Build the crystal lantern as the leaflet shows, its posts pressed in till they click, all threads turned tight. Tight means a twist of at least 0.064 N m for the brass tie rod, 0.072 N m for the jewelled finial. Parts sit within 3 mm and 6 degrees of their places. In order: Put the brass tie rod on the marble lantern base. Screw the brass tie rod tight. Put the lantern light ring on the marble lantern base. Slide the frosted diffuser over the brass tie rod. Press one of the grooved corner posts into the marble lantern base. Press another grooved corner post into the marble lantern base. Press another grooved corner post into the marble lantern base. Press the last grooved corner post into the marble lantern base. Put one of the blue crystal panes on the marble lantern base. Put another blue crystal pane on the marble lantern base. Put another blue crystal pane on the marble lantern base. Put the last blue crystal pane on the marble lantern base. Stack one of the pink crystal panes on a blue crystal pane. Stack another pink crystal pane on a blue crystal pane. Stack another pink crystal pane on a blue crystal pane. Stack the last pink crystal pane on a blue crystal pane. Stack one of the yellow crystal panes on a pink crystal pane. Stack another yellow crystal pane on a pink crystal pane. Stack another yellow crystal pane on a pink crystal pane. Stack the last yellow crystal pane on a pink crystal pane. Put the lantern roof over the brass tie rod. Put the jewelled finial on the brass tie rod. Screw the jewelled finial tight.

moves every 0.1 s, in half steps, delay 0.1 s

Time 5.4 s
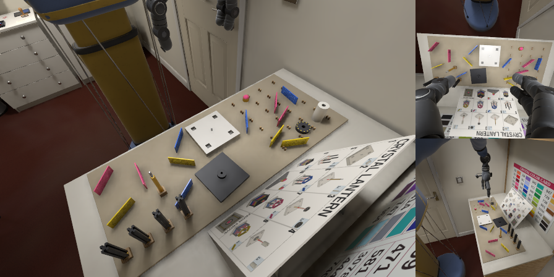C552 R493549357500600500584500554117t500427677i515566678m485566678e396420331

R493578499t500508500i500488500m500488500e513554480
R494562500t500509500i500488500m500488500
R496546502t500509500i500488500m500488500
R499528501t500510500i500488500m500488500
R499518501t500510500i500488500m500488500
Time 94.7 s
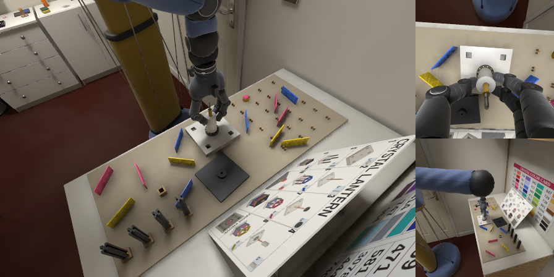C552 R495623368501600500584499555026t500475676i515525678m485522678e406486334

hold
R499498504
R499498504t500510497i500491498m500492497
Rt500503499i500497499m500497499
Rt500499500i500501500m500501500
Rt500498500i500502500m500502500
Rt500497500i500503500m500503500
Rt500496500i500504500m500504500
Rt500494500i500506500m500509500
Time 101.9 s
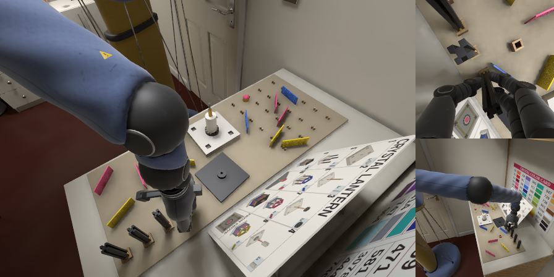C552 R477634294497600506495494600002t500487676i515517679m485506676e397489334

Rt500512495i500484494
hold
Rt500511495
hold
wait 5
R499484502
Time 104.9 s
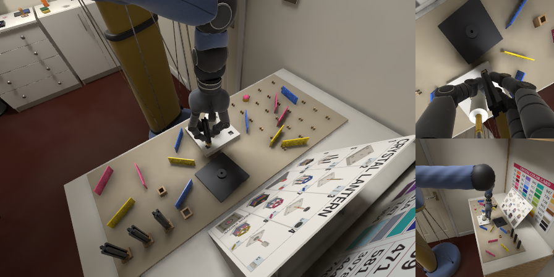C552 R493626352491600496400491499000t500488676i515517679m485502675e412482335

R499504502
hold
hold
hold
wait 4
R499498504501500503500
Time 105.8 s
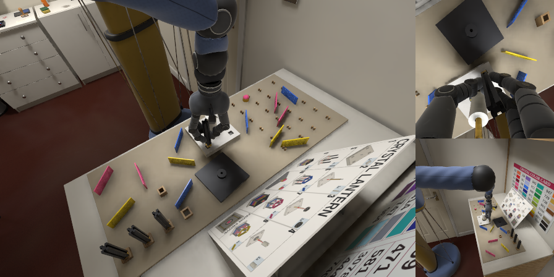C552 R493627352491600497400491499000t500488676i515517679m485502675e412483335

R499500504503500503500
hold
R499500502
R499500502
R499502502
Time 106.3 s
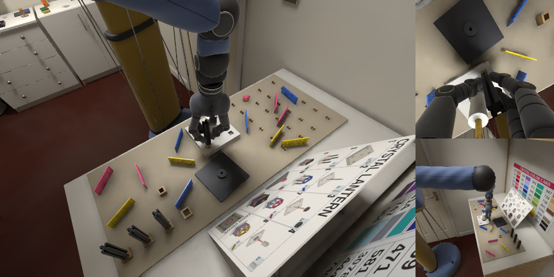C552 R493628352489599498401489499000t500488676i515517679m485502675e413483335

R501504503
R501504503
R499504504
R499504504
R499504504
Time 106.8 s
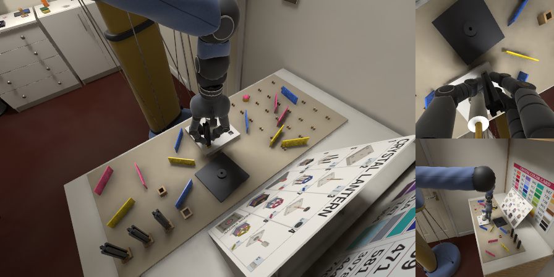C552 R493630352489599498401489499000t500488676i515517679m485502675e413484335

hold
hold
hold
R500500504t500517492i500476489m500493496
R501506503t500523488i500472486m500489494
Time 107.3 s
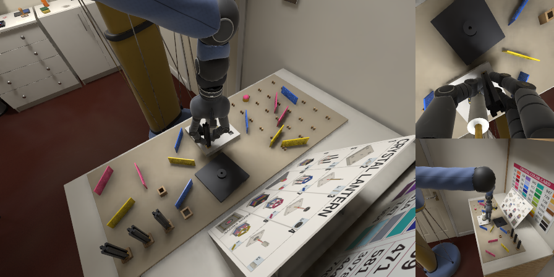C552 R493630352490599498401489499000t500488676i515517679m485502675e414485335

R499508502m500489494
R499508504t500523488i500471486m500490495
R499508504
R499510504
R499512502
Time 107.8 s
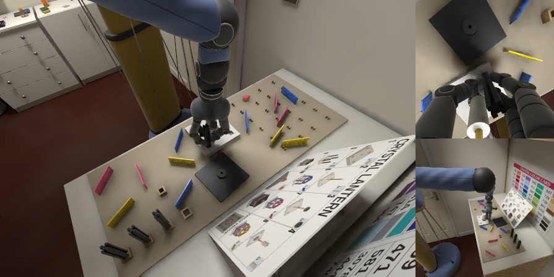C552 R493632352490599498401489499000t500489675i515516678m485499673e414486335

R499514502
hold
Rt500525486i500474489
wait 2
R497502503
R497494503
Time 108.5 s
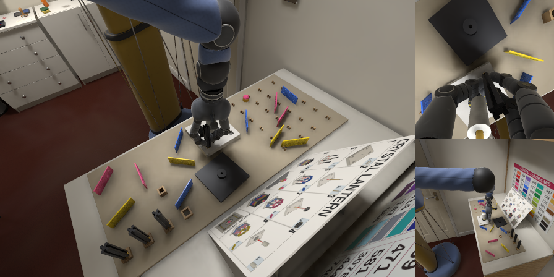C552 R493633352489599497401489499000t500490675i515518678m485499673e415487335

R497492501
R499490502
hold
hold
hold
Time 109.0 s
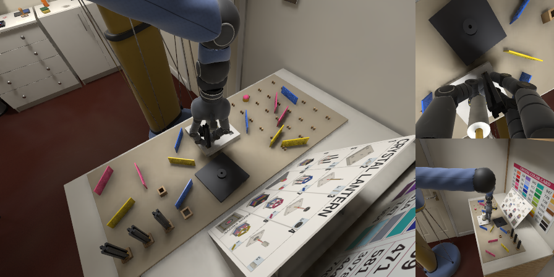C552 R493632352489599498401489499000t500489675i515517679m485499673e414486335

R499494502
R499496502t500519490i500480492m500493496
Rt500507497i500493498m500498499
R499496502t500499500i500501500m500501500
Rt500498500i500502500m500502500
Rt500497500i500503500m500503500
Rt500497499i500504499m500505500
Rt500491500i500507499m500516503
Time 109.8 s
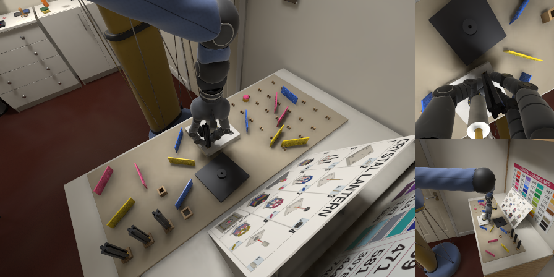C552 R493632352489599498401489499002t500486676i515520679m485501673e414486335

Rt500490501i500504500m500517504
Rt500494501i500499500m500515504
Rt500498501
Rm500504501
Rm500502501
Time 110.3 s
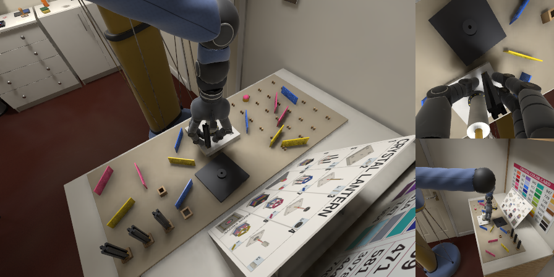C552 R493632352489599498401489499022t500477676i515523678m485519677e414486335

hold
Rm500501500
hold
R499496502t500498500i500502500m500503500
R497486501
R496472500t500498500i500502500
R495448502e486472499
R497430503
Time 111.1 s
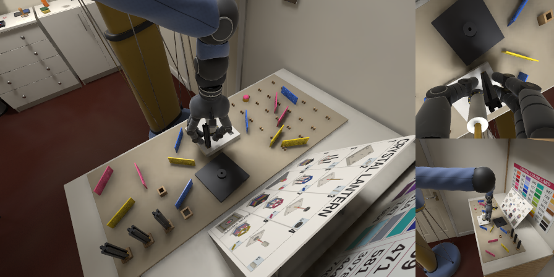C552 R492629352490599498401490499026t500475677i515523678m485524678e413485335

R499420502
R499424502
R499430502
R498438499501502503500
R493450484499512502500e485478500
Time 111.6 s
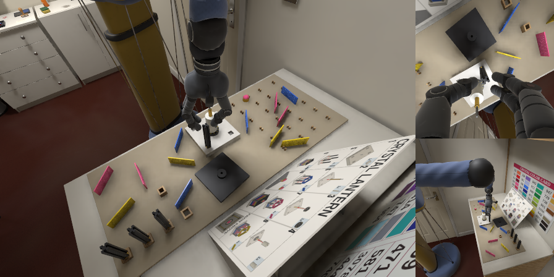C552 R492610352490599498401490499027t500475677i515524678m485524678e407475335

R486460466498524499500e472484500
R472476439498542499500e454498497
R462486416499558497500e441510496
R456492400497568497500e432514497
R454496395497572497500e436518498
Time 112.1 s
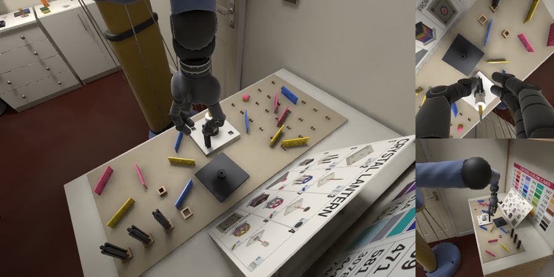C552 R485603337491600501406491534027t500475677i515524678m485524678e397472334

R454498395496572499500e449522499
R455496396496572499500e457518500
R455498396496572499500e463518500
R454498395498572499500e470516501
R456498400498568499500
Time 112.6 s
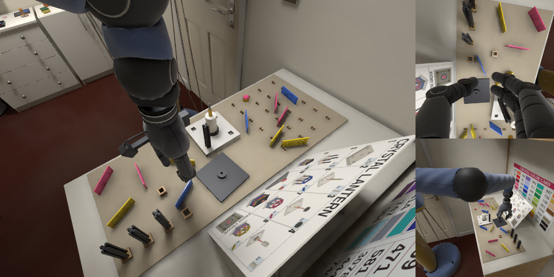C552 R473603308494600504448494585027t500475677i515524678m485524678e382476334

R458502410498562499500
R468508429497550501500
R476514447497538501500
R488516470497524501500
R493516486498512499500
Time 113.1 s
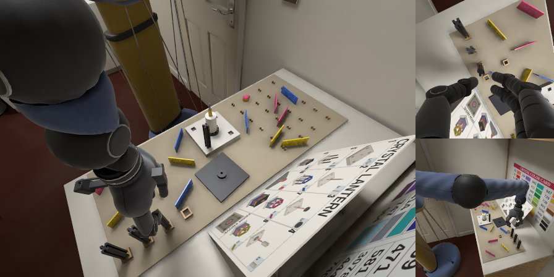C552 R464606288497600506492493599027t500475677i515524678m485524678e379480334

R497510497
R497506503
R500500504
hold
hold
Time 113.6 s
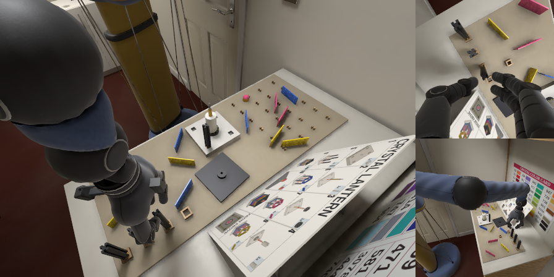C552 R463609287497600506495494600027t500475677i515524678m485524678e379482334

R499508504500502500500
R499522504
R499544504e527520498
R501562503e530526495
R501574503
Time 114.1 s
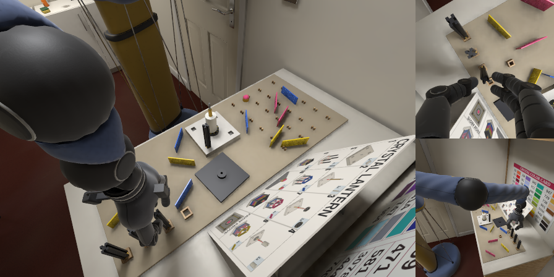C552 R463616286497600506496494600027t500475677i515524678m485524678e381484334

R499572504i500499500
R499552502t500504499i500497499m500497499
R499542504t500502500i500498500m500498500
R499526502t500505499i500496499m500496499
R500516500t500499500i500501500m500501500
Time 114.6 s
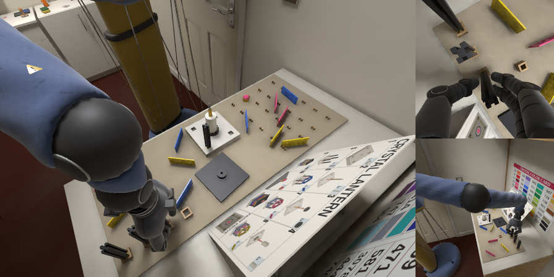C552 R464632286497600506496494600022t500477676i515522678m485522678e386492334

R502506501t500499500i500500501m500500501
Ri500501501m500501501
hold
Rt500503501i500495500m500495500
Rt500504501i500494500m500494500
R499496504t500504500i500494499m500494499
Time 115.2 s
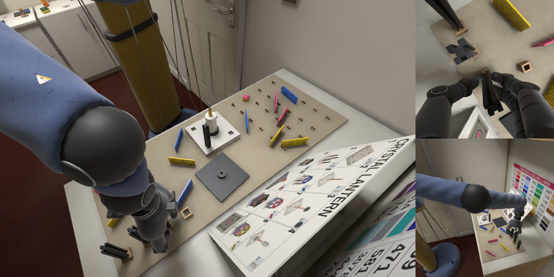C552 R464634286497600506496494600022t500477676i515521679m485521679e387493334

Rt500506500i500494500m500494500
Rt500506500i500494500m500494500
Ri500498500m500495500
Rt500499499i500500499m500494499
Rt500503499i500496499m500499500
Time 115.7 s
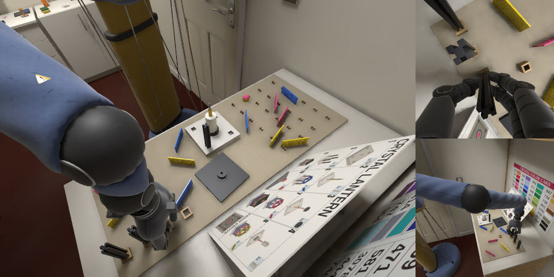C552 R464634286497600506496494600008t500484677i515515679m485512678e387493334

Rt500508497i500491497m500496498
Rt500514495i500488496m500493497
Rt500516493i500485494m500491495
Rt500514494m500493497
Ri500483494
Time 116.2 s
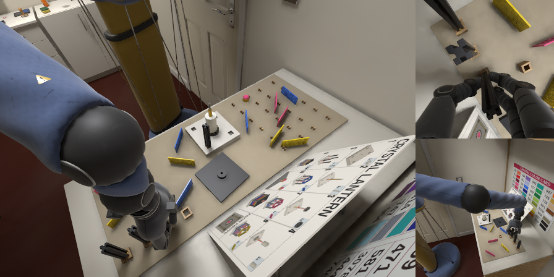C552 R464634286497600506496494600001t500487676i515516679m485504675e387493334

Ri500483493
Rt500512495
R499494502
R499482502
R500470504
R501456509
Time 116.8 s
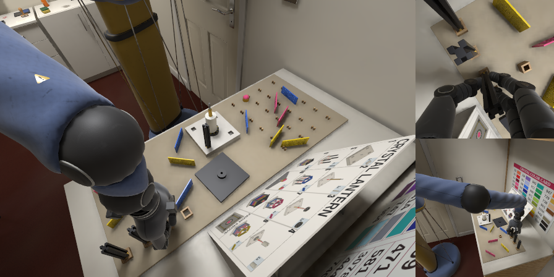C552 R464633286497600506496494600000t500487676i515516679m485502674e386493334

R502450516
R507454537e492480499
R510466562
R516478590
R516486610503500499500
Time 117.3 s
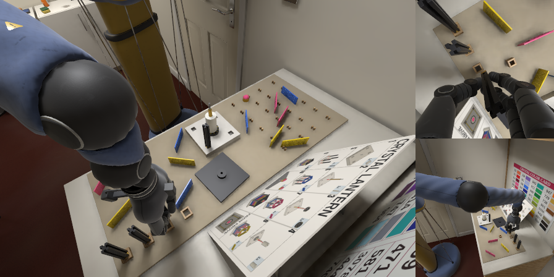C552 R465623293497600505496494600000t500487676i515516679m485502674e381487334

R519492620e487502501
R518494621503502499500e494500498
R521494620
R522494623503500499500
R521494620
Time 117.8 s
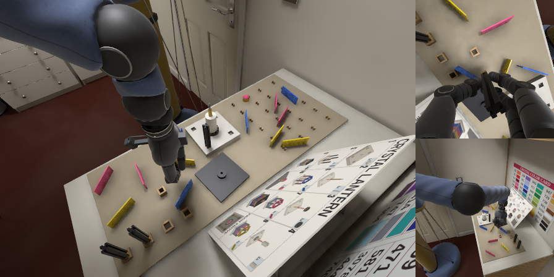C552 R470621323498600506497494600000t500487676i515516679m485502674e376487334

R521494620503500497500e512506498
R520496622e520506497
R519496620e527508498
R517498613503500499500e527514498
R515504598t500511495i500482492e529514499
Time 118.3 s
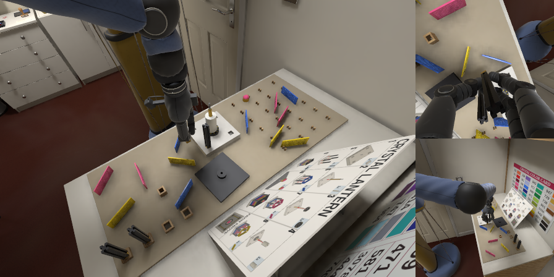C552 R476621354500600506497494600000t500487676i515516679m485502674e381488334

R512516574503500499500e524518499
R509524549e520516499
R502526527
R500520511
R499512504
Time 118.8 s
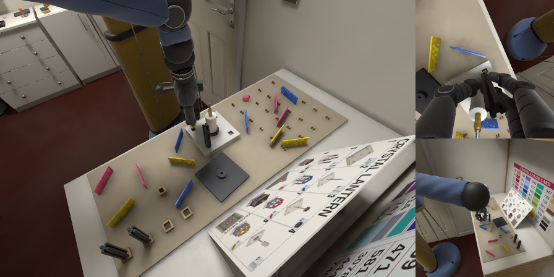C552 R479626370500600507497493600000t500487676i515516679m485502674e388492334

R499506504
hold
hold
hold
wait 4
R501498503501502503500
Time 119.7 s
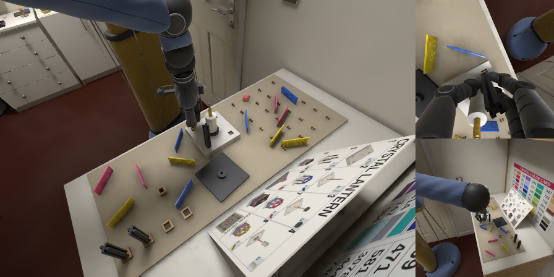C552 R479628371500600508497492600000t500487676i515516679m485502674e388493334

R501498503501504507500
R501498503
R501498503
R499500502
R499502502
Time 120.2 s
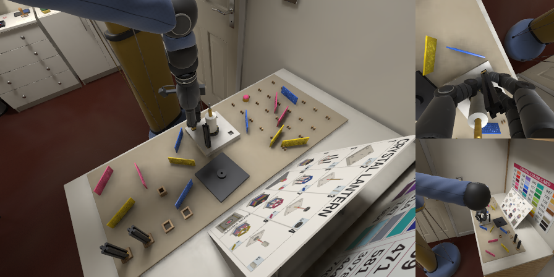C552 R480628371497600509499491600000t500487676i515516679m485502674e391493334

R499504502
R499506504
R499506504
R501504503
R501502503
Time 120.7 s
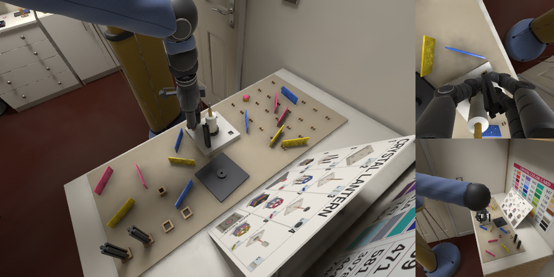C552 R479630370497600509499491600000t500487676i515516679m485502674e391494334

Rt500510496i500481492
hold
hold
R499500504t500518492i500476489m500494497
R499506504t500523488i500471486m500489494
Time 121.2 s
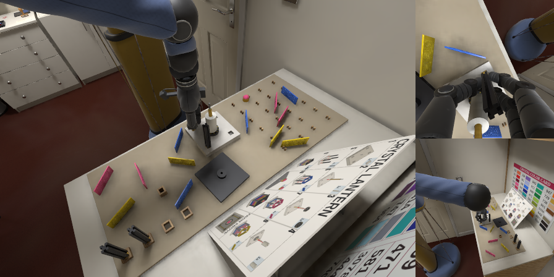C552 R480631370497600509499491600000t500487676i515516679m485501674e391495334

R499508502t500524488
R499508502i500470485
R499508502
R499510504
R499512504
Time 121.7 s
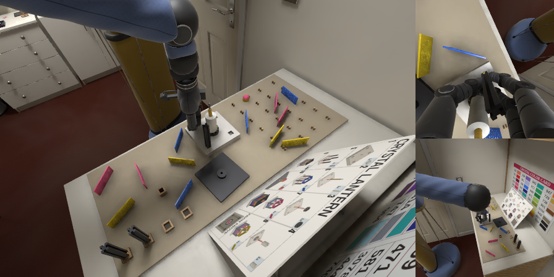C552 R479633370497600509498491600000t500489676i515516679m485499673e392496334

R499514502
hold
Rt500525486i500473489
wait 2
R499502504
R499496504
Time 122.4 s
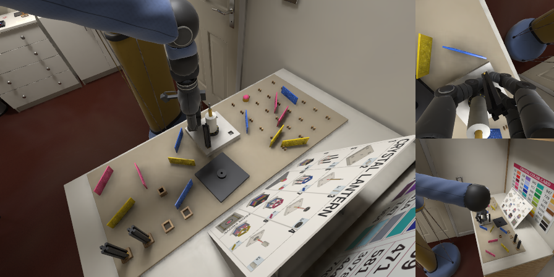C552 R479633370497600509498491600000t500490675i515517679m485499673e392496334

R499492504
R500490504
hold
hold
hold
R500494504e498496499
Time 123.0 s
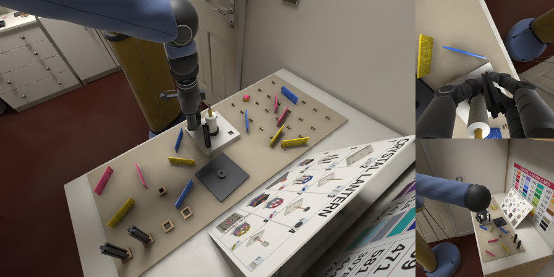C552 R479632370497600509499491600000t500489675i515517679m485499673e392496334

R499498504t500519490i500479491m500494497e500498500
Rt500507497i500493498m500498499e498496499
Rt500499500i500501500m500501500
Rt500498500i500502500m500502500
Rt500497500i500503500m500503500
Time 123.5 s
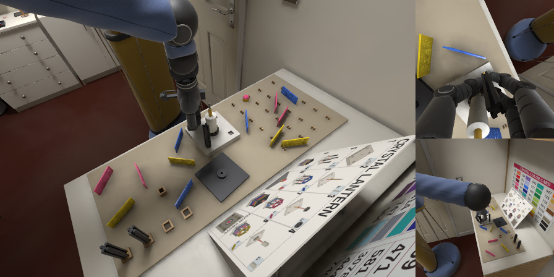C552 R479632371497600509498491600000t500487676i515518680m485500673e392495334

Rt500497499i500504499m500505500
Rt500491500i500507499m500515503
Rt500491501i500504499m500517504
R501496503t500494501i500500499m500515504
hold
Rm500505502
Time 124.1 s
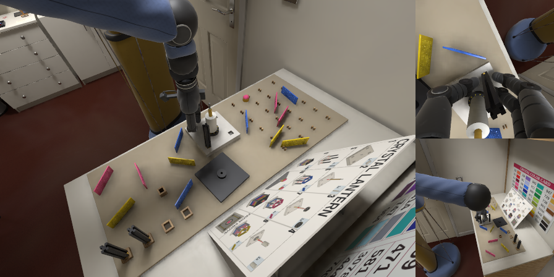C552 R479633370497600509499491600021t500477676i515524678m485517676e392495334

hold
Ri500499500
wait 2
R498486506t500498500i500502500m500503500
R497472507
R497448507
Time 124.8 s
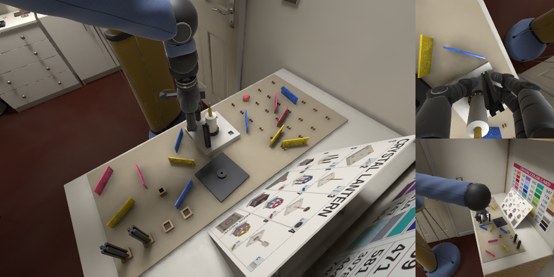C552 R479631371497600508499491600024t500476676i515523678m485522678e392494334

R499428504
R499420502
R501424503
R500430504
R498436499e488466502
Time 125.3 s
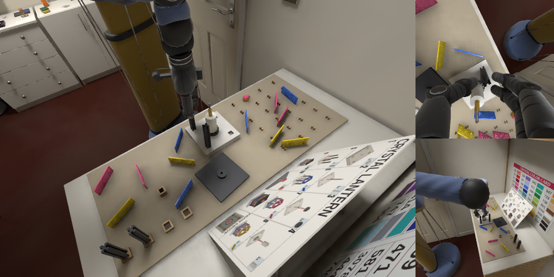C552 R479613371498600508498492600027t500475676i515524678m485524678e387488334

R495448485
R490460466
R480476438499498502500
R473484412
R469492395e448498505
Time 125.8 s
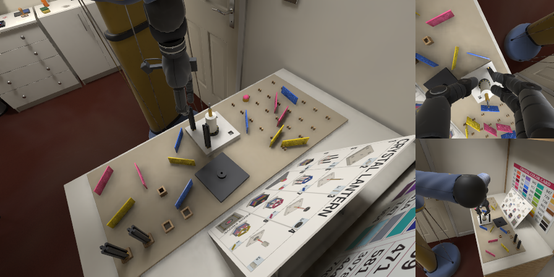C552 R476603361497600508498492600027t500475676i515524678m485524678e380481334

R467496390e455496506
R467498390497498501500e462496504
R467498390
R467500390496498500500
R467498388
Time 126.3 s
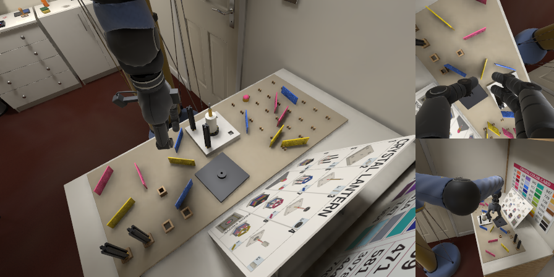C552 R467603331497600509497491600027t500475676i515524678m485524678e369481336

R467498388496498500500e493500501
R467498390e500496500
R467496390497498501500e507498499
R466498392497498501500e514504497
R469500395496498500500e519506497
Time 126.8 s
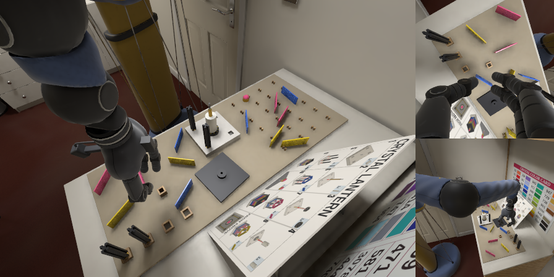C552 R457603301497600508495492600027t500475676i515524678m485524678e366480336

R470502402496498500500e526504495
R475508423e526506495
R482514443
R489518468
R497516486
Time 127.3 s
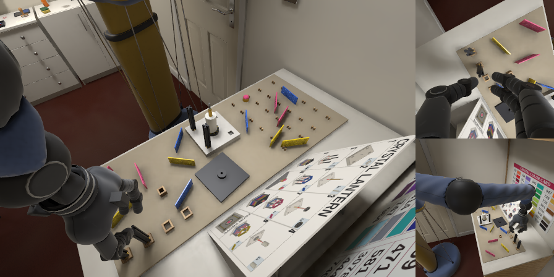C552 R451606279497600507494492600027t500475676i515524678m485524678e371481335

R499510497
R499506502
hold
hold
hold
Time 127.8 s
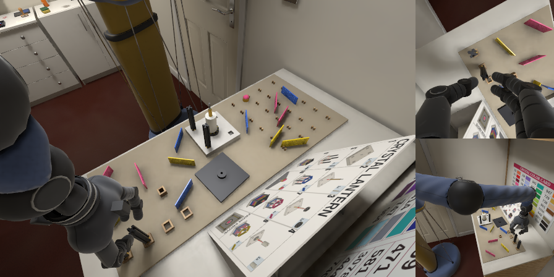C552 R450609278497600506494493600027t500475676i515524678m485524678e372483335

R499508504
R499522504
R499546504
R501562503
R499570504
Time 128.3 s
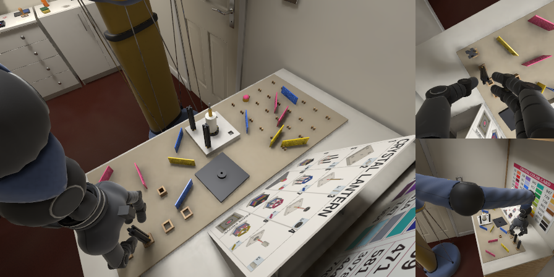C552 R450616278496600507494493600027t500475676i515524678m485524678e374485335

R500568504498498499500e529534497
R499554502t500504499i500497499m500497499e527526498
R499540502t500502500i500498500m500498500e525524497
R499526502t500504499i500496499m500496499e520520499
R502516501t500500501i500499501m500499501
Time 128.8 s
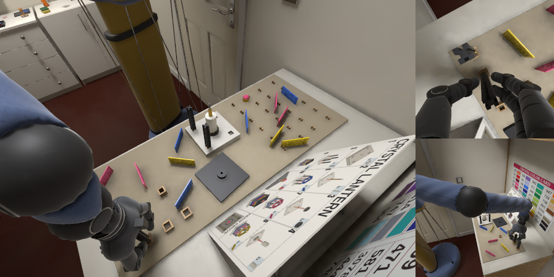C552 R450632278496600506493493600023t500477676i515522678m485522678e379492334

R502506501t500504499i500497499m500497499
Rt500499501i500501501m500501501
Rm500501500
Rt500502501i500497501m500497501
Rt500505500i500495500m500495500
Ri500494500m500495500
